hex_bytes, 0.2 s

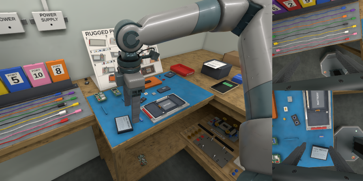R -17 333 358, 1 100 1, 33 0 -94, 82. L -454 157 236, 0 100 0, 88 0 47, 128. Base. Head -28 34. Camera 383, 0 56 83, 100 0 0

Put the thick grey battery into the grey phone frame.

7528488697FE8098325B48007FC801800800800000800800800800800
